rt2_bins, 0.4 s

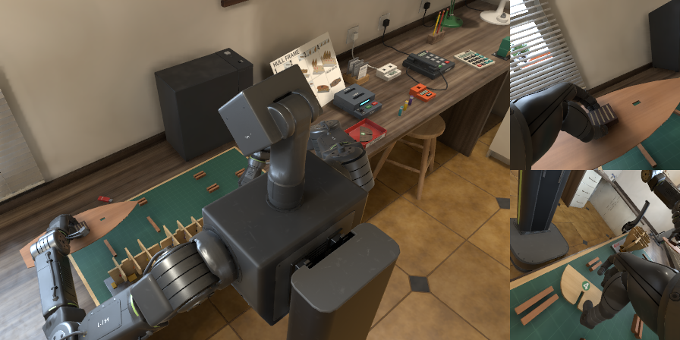R 492 -269 49, 0 -1 -100, -33 94 -1, 33, tips 12 8 92, 13 71 93, 5 36 62, -8 34 55, -18 33 50. L 620 289 173, 26 -42 -87, -96 1 -29, 28, tips 12 -19 104, 18 -60 105, 6 -60 105, -8 -36 47, -18 -35 42. Base. Camera -317 370 1135, 57 -46 -68, -63 -78 0

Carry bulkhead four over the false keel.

0 128 128 109 130 129 128 152 128 128 128 128 128 128 128 128 128 128 128 128 128 128 128 128 128 128 128 128 128 212 128 128 128 128 128 128 128 128 128 128 128 128 128 128 128 128 128 128
